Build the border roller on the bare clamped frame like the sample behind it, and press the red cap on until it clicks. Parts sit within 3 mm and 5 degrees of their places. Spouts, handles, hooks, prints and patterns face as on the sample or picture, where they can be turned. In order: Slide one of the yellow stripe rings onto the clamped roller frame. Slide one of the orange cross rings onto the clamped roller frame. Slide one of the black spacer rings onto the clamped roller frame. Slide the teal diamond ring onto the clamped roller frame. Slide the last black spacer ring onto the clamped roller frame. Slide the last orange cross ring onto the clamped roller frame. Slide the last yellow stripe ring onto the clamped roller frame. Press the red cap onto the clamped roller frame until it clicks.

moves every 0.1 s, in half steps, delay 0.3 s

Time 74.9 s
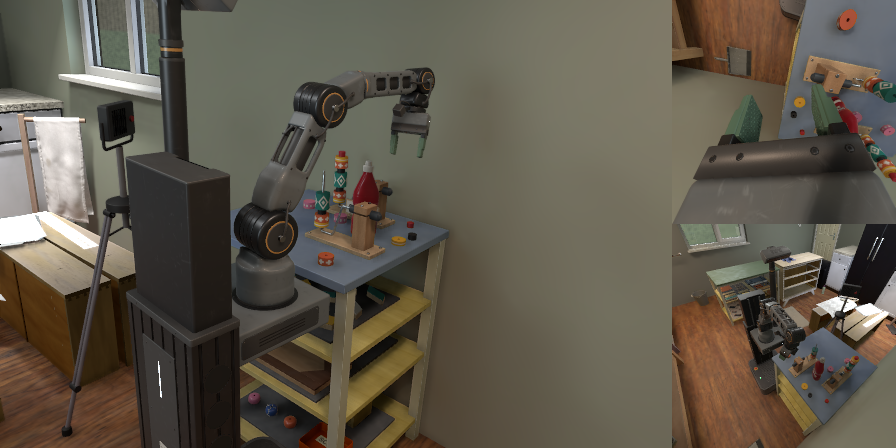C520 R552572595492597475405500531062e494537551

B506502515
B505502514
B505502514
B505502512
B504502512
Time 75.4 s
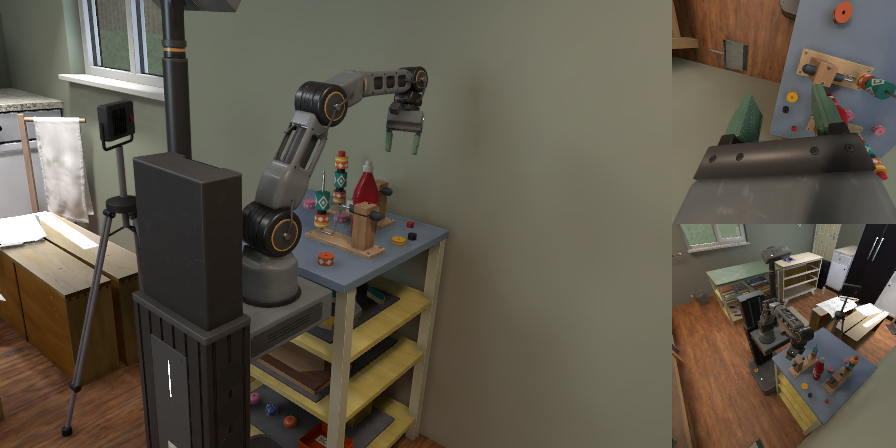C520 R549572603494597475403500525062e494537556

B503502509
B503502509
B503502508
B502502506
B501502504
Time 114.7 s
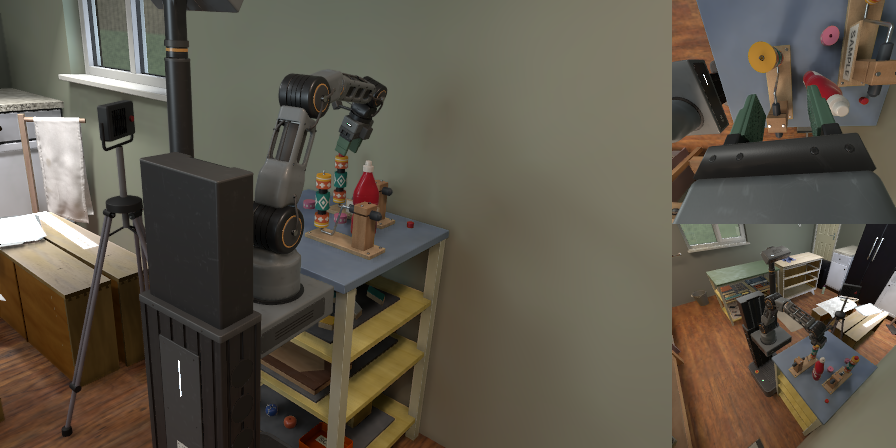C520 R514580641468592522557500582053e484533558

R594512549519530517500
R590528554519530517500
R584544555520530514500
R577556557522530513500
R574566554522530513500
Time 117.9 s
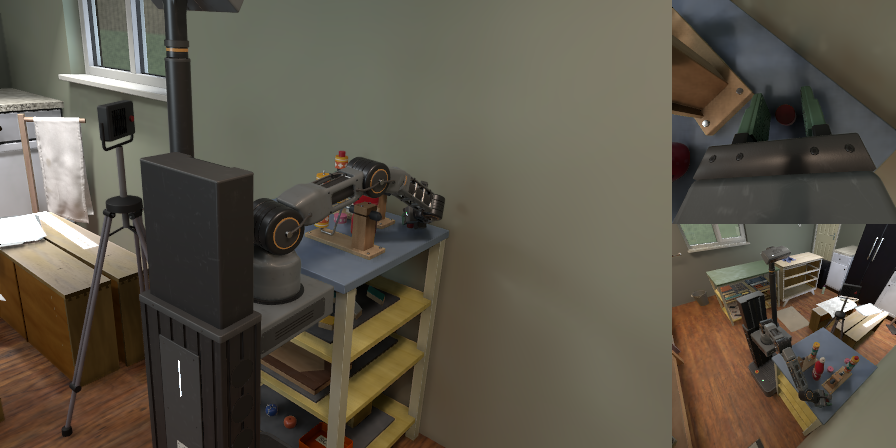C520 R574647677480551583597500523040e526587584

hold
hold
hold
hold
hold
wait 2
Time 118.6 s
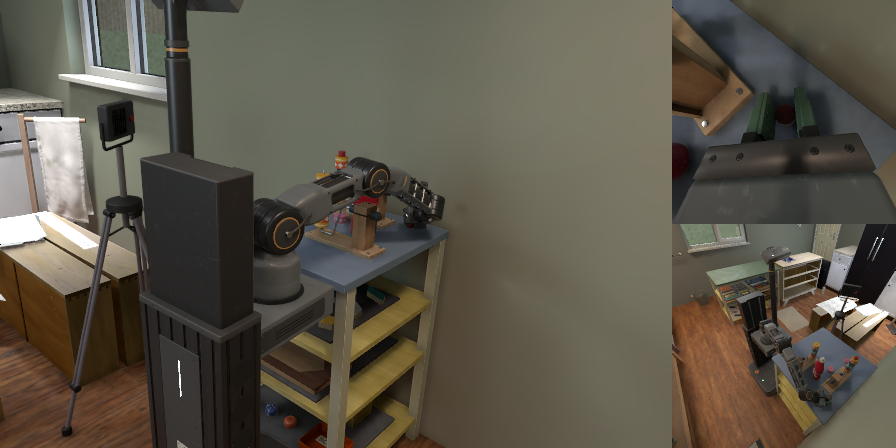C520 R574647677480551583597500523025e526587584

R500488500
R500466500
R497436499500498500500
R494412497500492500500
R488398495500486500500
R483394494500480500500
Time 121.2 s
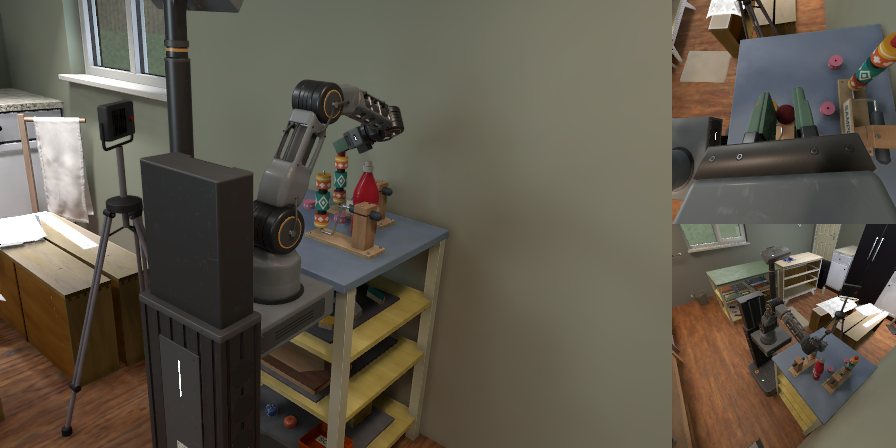C520 R505581648427551544551499586024e492536561

R476522486
R483520491
R491518496
R497516499
R500512500
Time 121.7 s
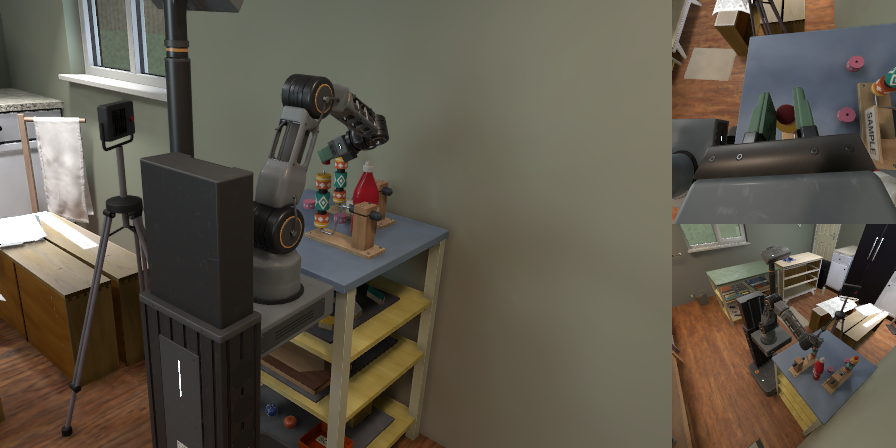C520 R494587643425551542550500587024e486533557

R502510499
hold
hold
R500500500
hold
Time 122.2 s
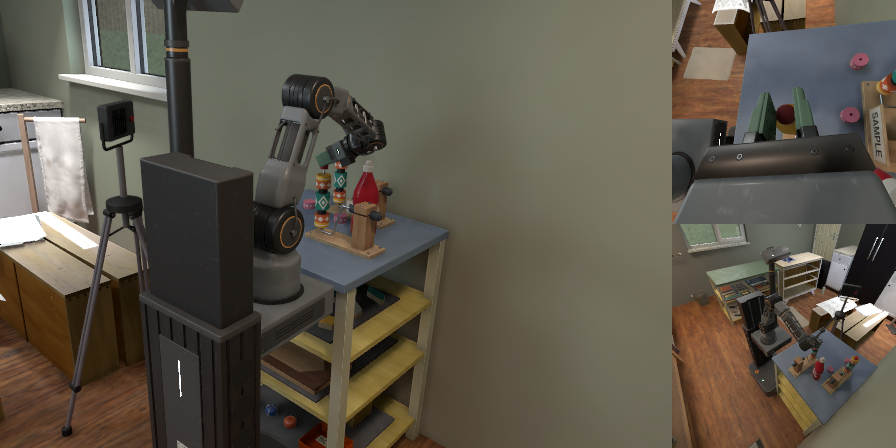C520 R494591643425551542550500587024e486533557

hold
R500504500
R500508500
R500510500
R500510500
R500510500
R500510500
R500508500
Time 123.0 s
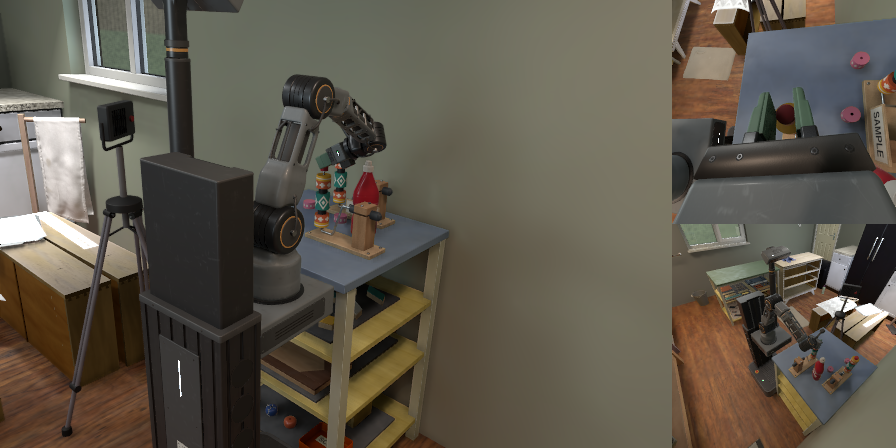C520 R494592643425551542550500587024e487533557

R500508500
R498510501
R498512501
R498516501
R497518502
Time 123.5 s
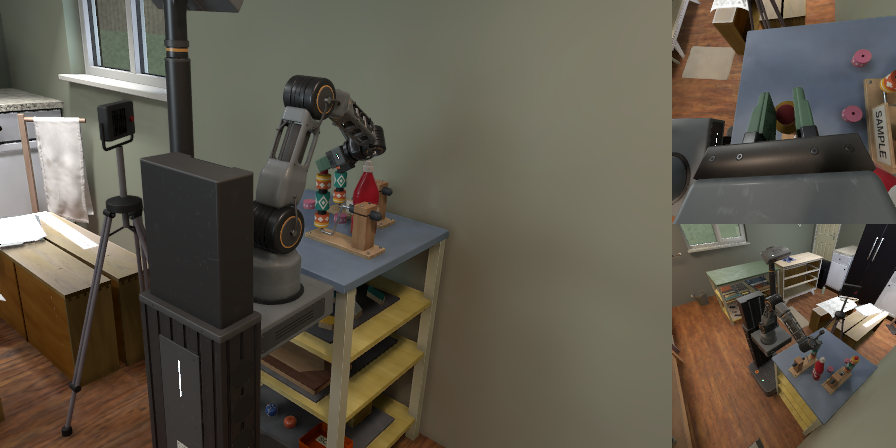C520 R494595643425551543550500587024e487534558

R497520502
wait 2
R497522502
R497524502
R495528503
R495530503
hold
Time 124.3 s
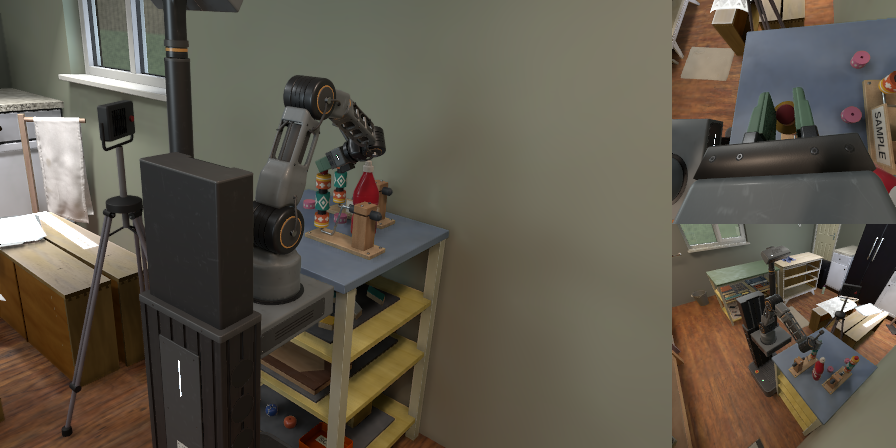C520 R494595643425551543550499587024e487534558

hold
hold
R497526502
R497520502
R498514501
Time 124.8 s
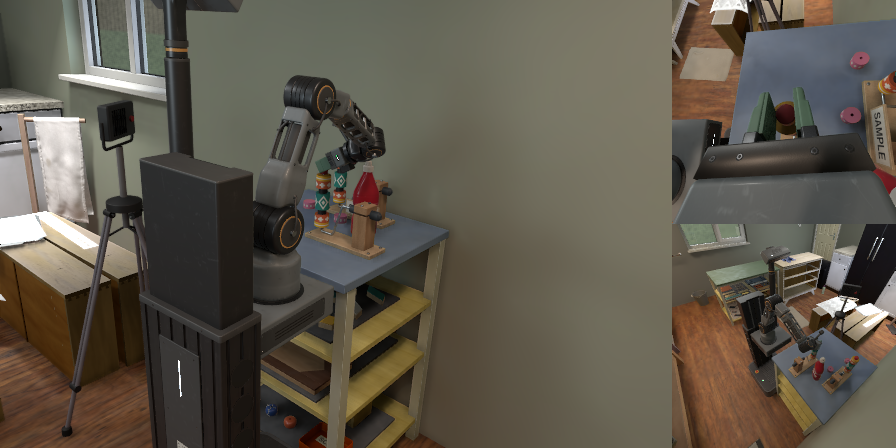C520 R494595643425550544550498587024e487534559

R500508500
R500506500
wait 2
R500510500
R498514501
R498518501
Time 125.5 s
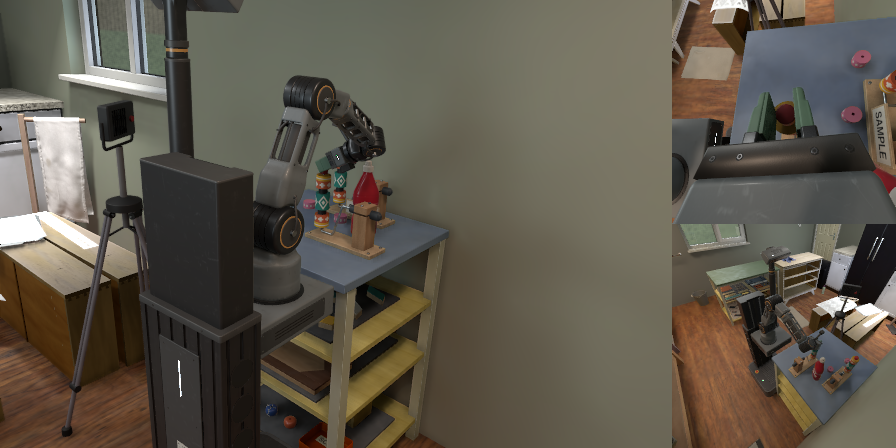C520 R494595643425551543550499587024e487534558

R498522501
R497526502
R497530502
R497534502
R495538503
hold
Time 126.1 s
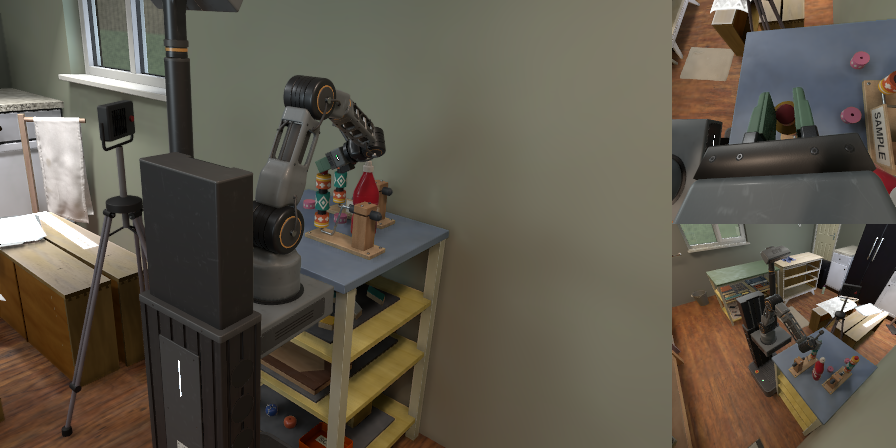C520 R494595643425550544550498587024e487534559

hold
hold
R497520502
R498512501
R500506500
R500500500
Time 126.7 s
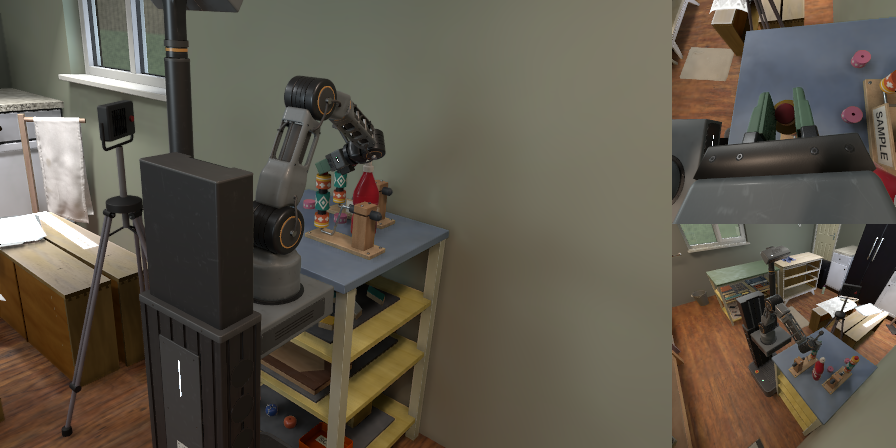C520 R494596643425550544550499587024e488534559

R500498500
R500496500
hold
hold
R500500500500500500500
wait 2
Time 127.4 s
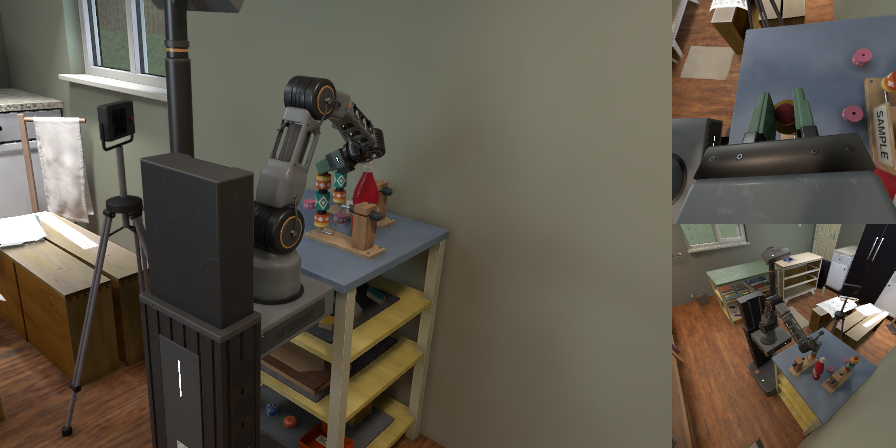C520 R494596643426551543550499587024e487534559

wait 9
R500500500500500500526
hold
hold
hold
hold
hold
hold
hold
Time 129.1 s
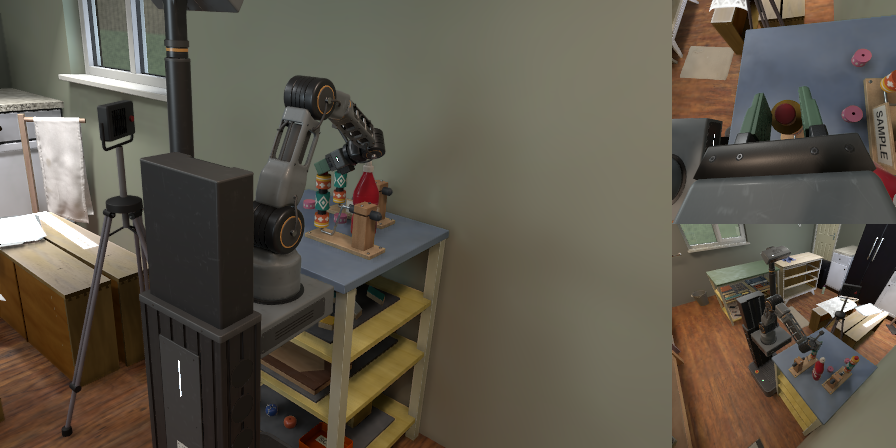C520 R494596643426551543550499587041e487534559

R500498500
R500478500498500501500
R502452499
R499426491
R494412478
R485424451
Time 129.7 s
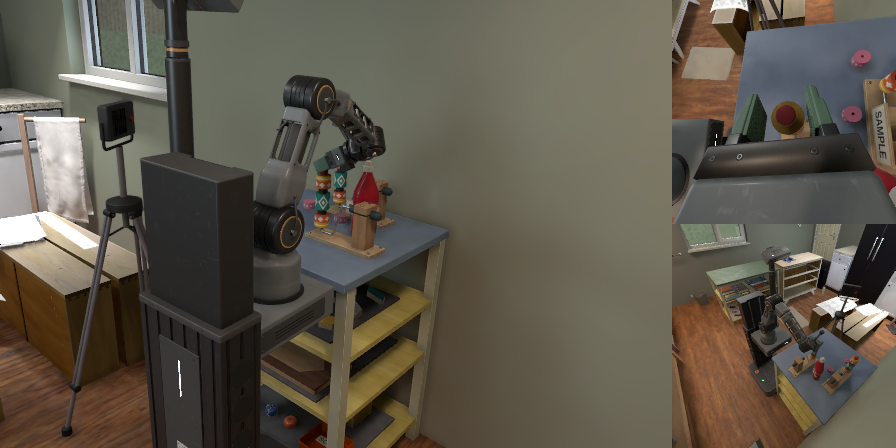C520 R494593643425551543550500587050e487534558

R479446429
R480468431
R485484446
R490496471
hold
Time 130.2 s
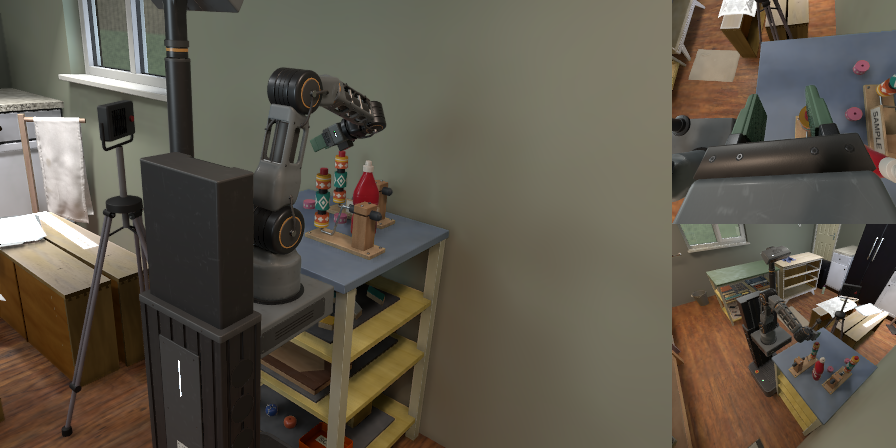C520 R490575631426551543550500587050e479529546

hold
hold
hold
hold
hold
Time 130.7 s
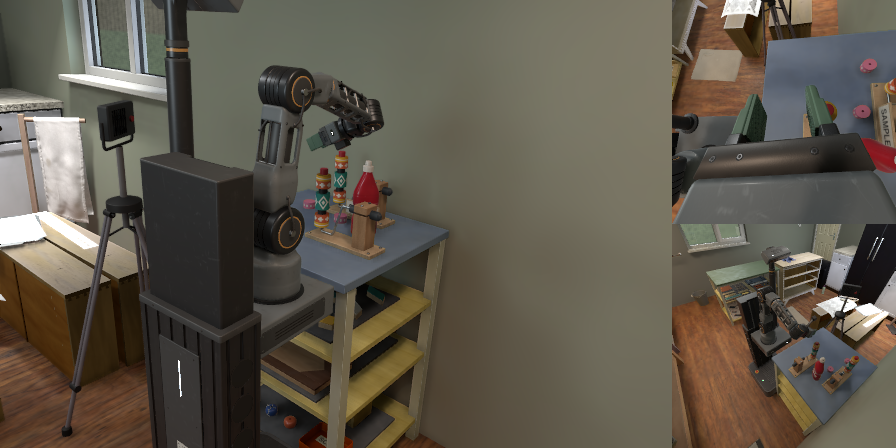C520 R489574626425551543550500587050e475528540

hold
hold
hold
hold
hold
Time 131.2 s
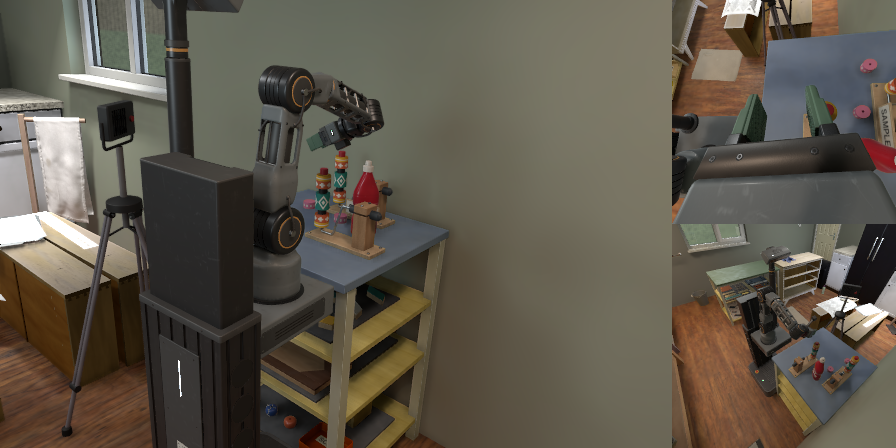C520 R489574626425551543550500587050e475528540

hold
hold
hold
hold
hold
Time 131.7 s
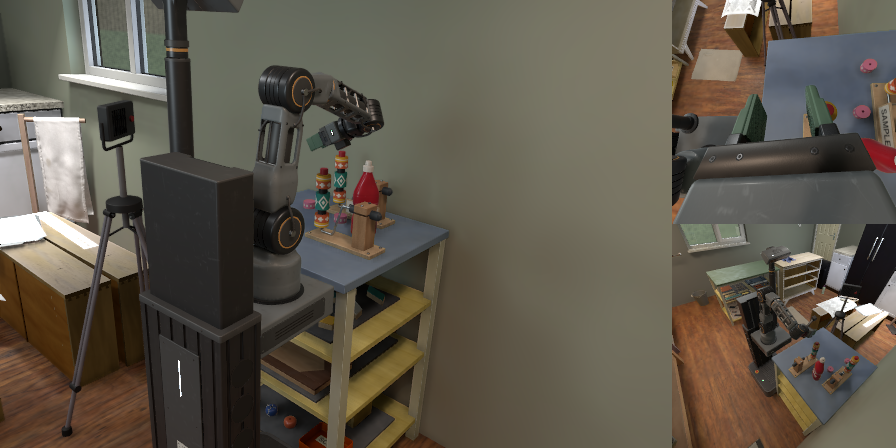C520 R489574626425551543550500587050e475528540

done
